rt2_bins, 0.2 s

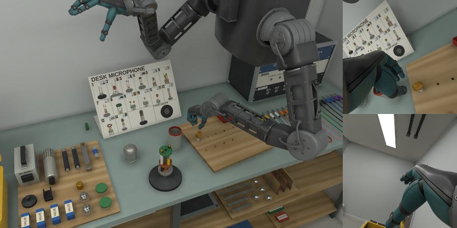R 583 -62 629, 76 31 -57, 61 -7 79, 96, tips 15 -12 123, 21 106 124, 4 106 125, -13 107 122. L 186 -11 126, 1 -5 -100, -23 97 -5, 19, tips 15 -30 124, 24 -64 125, 6 -64 125, -10 -41 66. Base. Camera 734 885 1009, -33 -71 -62, -91 41 2

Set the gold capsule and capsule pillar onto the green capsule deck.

0 128 128 128 128 128 128 0 128 128 128 128 128 128 128 128 128 128 128 128 123 124 116 127 128 144 203 128 128 128 128 128 128 128 128 128 128 128 128 128 128 128
